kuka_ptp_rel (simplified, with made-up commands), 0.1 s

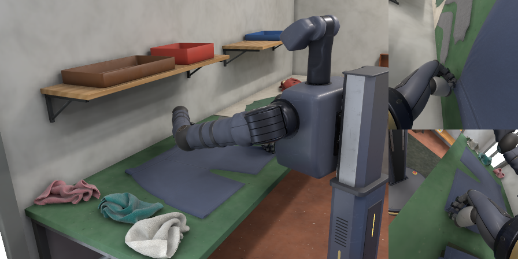R joints 45 60 -53 118 100 -74 -56, 382 -179 16, 0 0 -100, -22 97 0, 0, tips 17 44 122, 21 59 125, 4 59 125, -13 55 122, -28 57 109. L joints 70 14 -66 52 63 -48 -36, 753 65 16, 37 19 -91, -47 88 -1, 0, tips 15 -52 119, 18 -58 125, 4 -54 124, -13 -54 122, -28 -56 109. Torso joints 605. Base. Camera -634 1005 647, 76 -56 -32, -61 -79 -5

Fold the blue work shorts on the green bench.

R: SET_thumb({thumb_x 0.1, thumb_y 1.3, thumb_z 0.1})
R: SET_middle({middle_x 0.5, middle_y -1.2, middle_z -0.3})
L: PTP_REL {A1 -0.01, A2 -0.01, A3 0.01, A4 -0.04, A5 0.03, A6 0.02, A7 -0.05}
L: SET_index({index_x -0.5, index_y 1.9, index_z 0.8})
L: SET_middle({middle_x 0.4, middle_y 2.6, middle_z 0.0})
L: SET_ring({ring_x 0.0, ring_y 1.8, ring_z 0.1})
L: SET_little({little_x -0.4, little_y 1.1, little_z 0.0})
